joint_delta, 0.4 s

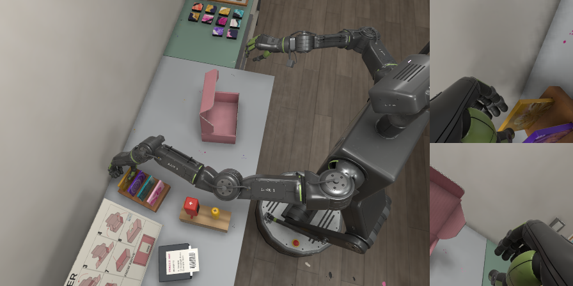R joints 66 52 -63 114 35 -50 48, 580 -148 1077, 47 18 -86, 81 31 50, 23, tips 15 28 125, 21 66 125, 4 66 125, -13 66 121, -27 68 109. L joints 73 33 -50 30 23 -56 1, 679 550 962, -11 53 -84, -98 -20 1, 26, tips 15 -26 124, 21 -67 125, 4 -68 125, -13 -68 122, -27 -70 109. Torso joints 451. Base. Camera 166 612 2025, 27 -33 -90, -78 -62 -1

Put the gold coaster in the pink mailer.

R500500500501500500500501t500500500i500501500m500500500l500500500 L485483500464491537511499t500500500i500500500l500500500 B500500500
